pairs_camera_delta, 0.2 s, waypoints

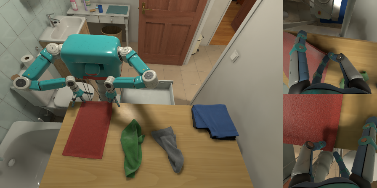R -502 57 1183, 17 72 68, -70 -40 59, 30, tips 0 -22 123, 96 0 109, 0 21 123, -93 0 112. L -242 53 1125, -11 63 77, 63 -56 55, 0, tips 0 2 123, 77 0 122, 0 -10 123, -83 0 119. Base. Camera 1881, 4 -57 -82

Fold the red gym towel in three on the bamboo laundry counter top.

R: position x=+0 y=+0 z=+0 rotation rx=+0.1 ry=+0.0 rz=+0.1 grip=-7 thumb thumb_x=+0 thumb_y=+5 thumb_z=+0 index index_x=+0 index_y=+0 index_z=+0 middle middle_x=+0 middle_y=-5 middle_z=+0 ring ring_x=-3 ring_y=+0 ring_z=-3 | L: position x=+0 y=+0 z=+0 thumb thumb_x=+0 thumb_y=-22 thumb_z=-17 index index_x=+0 index_y=+0 index_z=+0 middle middle_x=+0 middle_y=+32 middle_z=-24 ring ring_x=-2 ring_y=+0 ring_z=-2 | base forward=+0 left=+0 turn_left=+0.0
